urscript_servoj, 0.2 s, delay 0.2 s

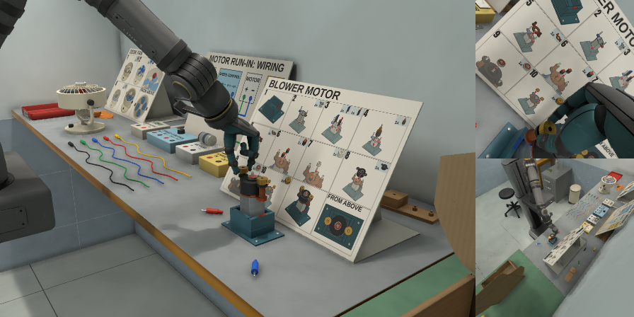R joints 23 28 -7 107 64 20 -83, 516 -180 124, 1 -1 -100, 100 -2 1, 9, tips 13 24 105, 13 53 105, 5 38 53. Torso joints 572. Base. Camera 18 -863 411, 55 78 -30, 81 -58 -1
servoj([0.3948, 0.4943, -0.1166, 1.8706, 1.1163, 0.3567, -1.4500])
rq_move(228)
set_thumb([0.013, 0.024, 0.105])
set_index([0.013, 0.053, 0.105])
set_middle([0.005, 0.038, 0.053])
set_torso([0.572])
set_base([0.000, 0.000, 0.0000])

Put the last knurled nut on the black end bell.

servoj([0.3953, 0.4953, -0.1154, 1.8702, 1.1178, 0.3557, -1.4515])
set_thumb([0.000, 0.026, 0.105])
set_index([0.026, 0.053, 0.105])
set_middle([0.005, 0.038, 0.055])
